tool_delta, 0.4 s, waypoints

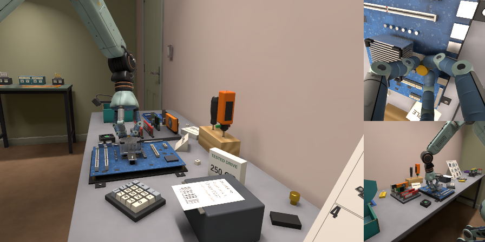R -176 238 704, 11 94 -33, 7 32 94, 14, tips 0 -16 146, 12 0 143, -9 14 144. Base. Camera 303, 1 25 97, 100 -4 0

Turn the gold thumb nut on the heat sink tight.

R496500499500500535486t501516491i483509495m506474490 B500500500
